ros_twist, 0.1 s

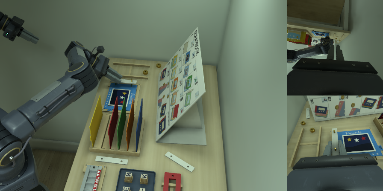R 642 3 45, 57 -59 -57, -72 -69 0, 21. L 415 292 190, 63 -53 -57, 64 77 -1, 7. Base. Camera -22 -952 966, 49 57 -66, 77 -64 2

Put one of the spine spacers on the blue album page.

right_twist: {linear: {x: 0.000, y: -0.002, z: -0.057}, angular: {x: 0.00, y: 0.00, z: 0.00}}
right_gripper: {position: 0.000}
left_twist: {linear: {x: 0.000, y: 0.000, z: 0.000}, angular: {x: 0.00, y: 0.00, z: 0.00}}
left_gripper: {position: 0.008}
cmd_vel: {linear: {x: 0.000, y: 0.000}, angular: {z: 0.00}}
